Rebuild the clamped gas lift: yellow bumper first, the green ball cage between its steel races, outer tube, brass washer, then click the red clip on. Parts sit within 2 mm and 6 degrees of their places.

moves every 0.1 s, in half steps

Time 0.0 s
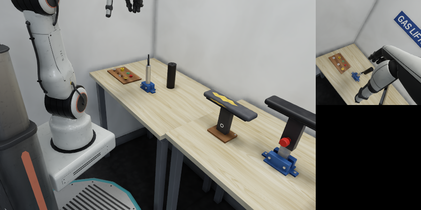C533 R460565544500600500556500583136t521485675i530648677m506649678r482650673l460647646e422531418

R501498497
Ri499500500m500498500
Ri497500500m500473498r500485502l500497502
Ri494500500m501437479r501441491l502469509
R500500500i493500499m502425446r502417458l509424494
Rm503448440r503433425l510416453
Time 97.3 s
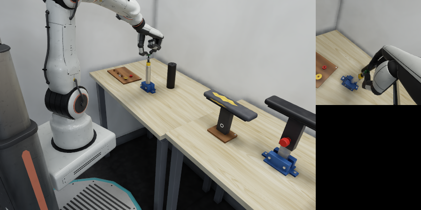C533 R495624559503600503575496566006t524547655i525583657m509564589r486561579l469559572e430531442

R499506498
R499508498
R499508498
R499508498
R499508498
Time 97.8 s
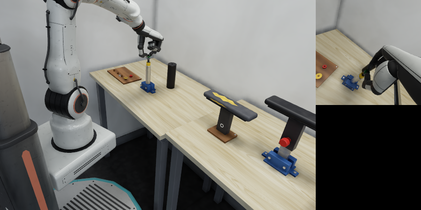C533 R494626559503600503575496565006t525547655i525584657m509564589r486561579l469559572e431531442

R499508498
R500508500
R500506500
R499504498t501506497
Rt501507497i501494497
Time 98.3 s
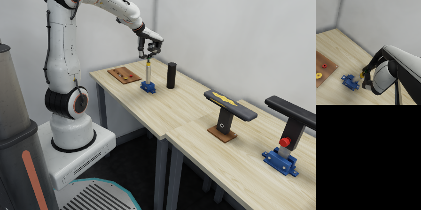C533 R494628559503600503575496566006t525547655i525584657m509564589r486561579l469559572e431532443

Rt501508496i501493496
Rt501509496i501492496
Rt502510496i502491496
Rt501507497i501494497
Rt501506498
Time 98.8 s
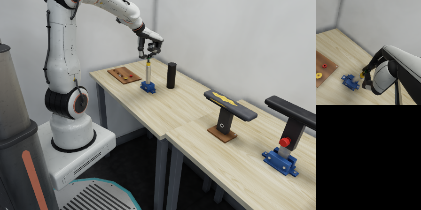C533 R494628559503600503575496566006t524547655i525584657m509564589r486561579l469559572e431532443

hold
Rt501503499i501498499
Rt500499500i500501500
hold
Rt500498500i500502500
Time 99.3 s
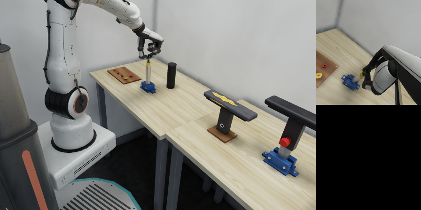C533 R494628559503600503575496565007t524546655i525585657m509564589r486561579l469559572e431532443

Rt500497500i500503500
Ri499504500m500499504r500499502l500499502
Rt500499500m500499508r501495505l501497507
Rm500499508r500499507l501498505
Rm500500508r500499505l502497505
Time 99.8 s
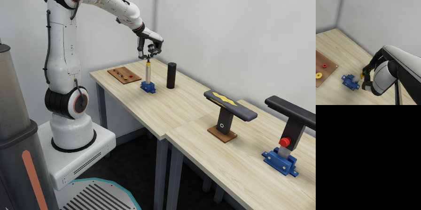C533 R494628559503600503575496566011t524544655i525589657m509563597r486559585l469556578e431532443

Rm500499507r499502506l501499506
Rm500498506
Rm500500503r500500503l500501504
Rm500500502r500499502
Rr500499502l501500501
Ri500501499r500499502
R501488497t500499499
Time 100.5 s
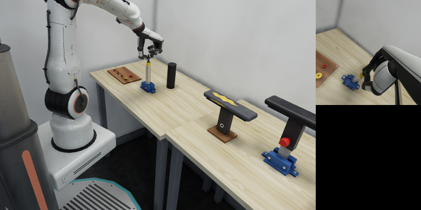C533 R494628559503600503575496566010t524544655i525589657m509561605r486558592l470556584e431532443

R501476497t500499500r500499501
R500466500
R496462501
R486470509
R475488519
